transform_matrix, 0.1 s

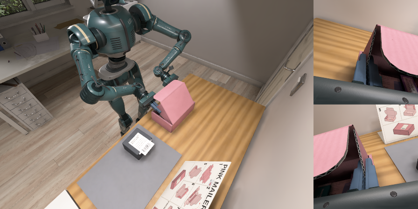R 506 -112 947, 98 -2 -22, -2 -100 -2, 3. L 501 110 952, 98 2 -22, 2 -100 3, 2. Base. Camera 853 -514 1621, -44 48 -76, 74 67 -1
right matrix: 0.218 -0.024 0.976 0.506 -0.023 -1.000 -0.020 -0.112 0.976 -0.018 -0.218 0.947; gripper: 0.003
left matrix: 0.216 0.025 0.976 0.501 0.037 -0.999 0.017 0.110 0.976 0.032 -0.217 0.952; gripper: 0.002
base: 0.000 0.000 0.000

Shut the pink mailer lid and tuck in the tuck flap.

right matrix: 0.070 -0.014 0.997 0.498 -0.006 -1.000 -0.013 -0.114 0.998 -0.005 -0.070 0.931; gripper: 0.004
left matrix: 0.067 0.013 0.998 0.493 0.015 -1.000 0.011 0.112 0.998 0.015 -0.067 0.936; gripper: 0.004
